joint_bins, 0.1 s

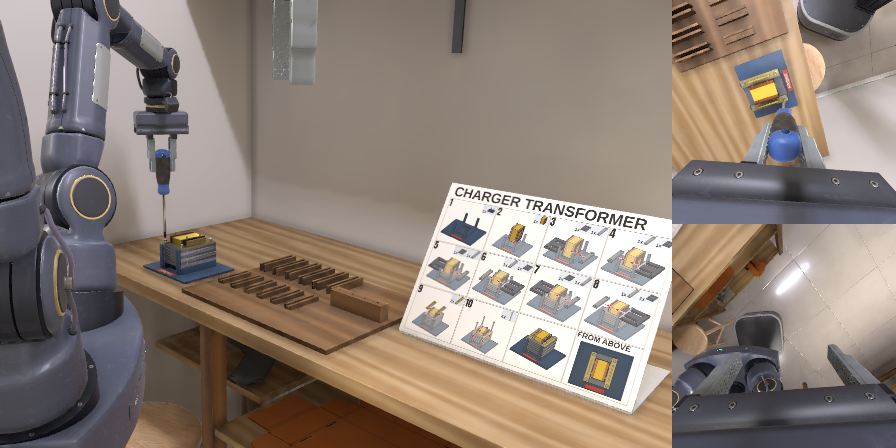R joints -92 14 -98 69 -6 111 -9, 346 -279 482, 0 0 -100, 0 -100 0, 110. L joints 40 5 -31 85 -5 71 -147, 184 616 245, 0 1 -100, -97 -22 0, 31. Torso joints 526. Base. Camera 260 -889 493, 20 95 -25, 98 -20 3

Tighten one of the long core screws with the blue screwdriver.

128 128 128 128 128 128 128 255 126 128 126 128 128 128 171 51 128 128 128 128
